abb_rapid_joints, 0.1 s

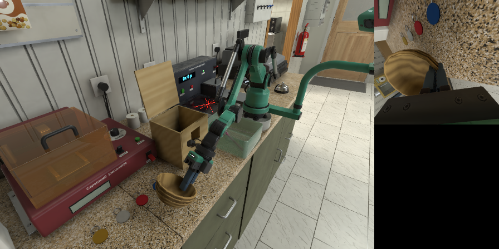R joints -6 50 136 -16 50 -66, 510 17 56, 66 -14 -74, -72 16 -67, 2. Camera 777 263 469, -65 -56 -52, -63 78 -4
MoveAbsJ [-6.0,50.4,135.6,-15.5,50.1,-66.2], vmax, fine, tool0;
g_MoveTo 2.2;

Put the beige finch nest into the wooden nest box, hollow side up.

MoveAbsJ [-6.0,40.6,125.0,-14.0,56.3,-63.7], vmax, fine, tool0;
g_MoveTo 0.0;
